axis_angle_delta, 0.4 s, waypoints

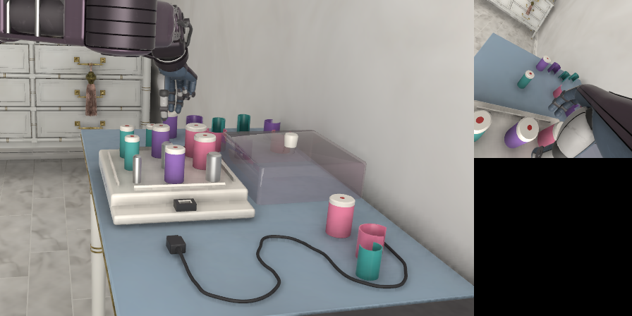R 423 -131 134, 0 2 -100, 64 77 1, 53, tips 13 6 104, 20 72 105, 6 72 105, -8 34 55, -18 32 50. Base. Camera -38 -1231 418, 47 83 -30, 88 -47 7

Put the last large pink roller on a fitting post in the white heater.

position: 5.5 -12.0 -1.2; rotation: -0.02 0.00 -1.00 27.0; gripper: 5.4; thumb: 0.0 0.0 0.0; index: 0.0 0.0 0.0; middle: 0.0 0.0 0.0; ring: 0.0 0.0 0.0; little: 0.0 0.0 0.0
base: 0.0 0.0 0.0
